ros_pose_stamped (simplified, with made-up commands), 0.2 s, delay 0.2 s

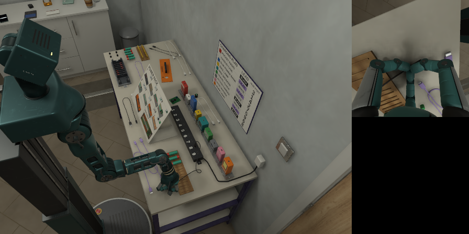R 381 -52 -1, -17 -4 -99, -65 75 8, 2, tips 0 -9 136, 8 5 129, -8 5 136. Base. Camera 226 -608 1298, 22 60 -77, 95 -33 1
pose: {position: {x: 0.3811, y: -0.0517, z: -0.0014}, orientation: {x: 0.350, y: -0.933, z: -0.012, w: 0.084}}
gripper: {position: 0.0021}
thumb: {thumb_x: 0.0000, thumb_y: -0.0090, thumb_z: 0.1360}
index: {index_x: 0.0083, index_y: 0.0048, index_z: 0.1294}
middle: {middle_x: -0.0082, middle_y: 0.0047, middle_z: 0.1357}
base: {forward: 0.0000, left: 0.0000, turn_left: 0.000}

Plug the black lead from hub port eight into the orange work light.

pose: {position: {x: 0.3801, y: -0.0513, z: 0.0015}, orientation: {x: 0.350, y: -0.933, z: -0.014, w: 0.086}}
gripper: {position: 0.0000}
thumb: {thumb_x: 0.0000, thumb_y: -0.0059, thumb_z: 0.1346}
index: {index_x: 0.0101, index_y: 0.0057, index_z: 0.1339}
middle: {middle_x: -0.0040, middle_y: 0.0022, middle_z: 0.1333}
base: {forward: -0.0001, left: 0.0000, turn_left: 0.000}
